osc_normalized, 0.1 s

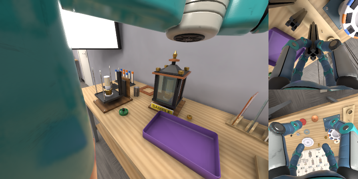R 274 -328 1151, 1 0 -100, 78 63 0, 60, tips 0 -36 123, 36 0 123, 0 37 123, -37 0 123. L 477 -57 967, 1 1 -100, 17 -98 -1, 11, tips 0 12 122, 12 0 122, 0 -13 122, -13 0 122. Base. Head 57 24. Camera 126 78 1124, 49 77 -41, 84 -54 0

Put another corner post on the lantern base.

[0.000, 0.000, 0.000, 0.000, 0.000, 0.000, 0.06, 0.000, 0.000, 0.000, 0.000, 0.000, 0.000, 0.000, 0.000, 0.000, 0.000, 0.000, 0.000, 0.001, 0.002, 0.006, 0.000, 0.000, 0.000, 1.00, 0.000, 0.000, 0.000, 0.000, 0.000, 0.000, 0.000, 0.000, 0.000, 0.000, 0.000, 0.000, 0.000, 0.000, 0.000, 0.000, 0.000]
